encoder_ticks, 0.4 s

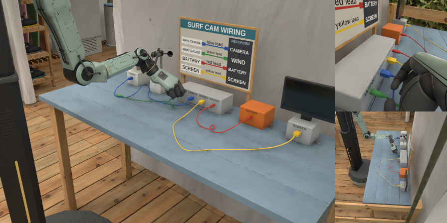R joints -22 9 84 -41 -74 109, 646 90 854, 44 14 -89, 31 -95 0, 10, tips 22 36 129, 24 77 131, 8 53 89, -13 48 79. Torso joints 747. Base. Camera -137 -1259 1491, 43 80 -42, 88 -48 0
1793,2150,3009,1582,1209,3285,10,22,36,129,24,77,131,8,53,89,-13,48,79,747,0,0,2048

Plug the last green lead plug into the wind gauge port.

1806,1999,3164,1689,1422,3110,10,22,35,129,24,78,131,8,53,90,-13,48,79,747,0,0,2048
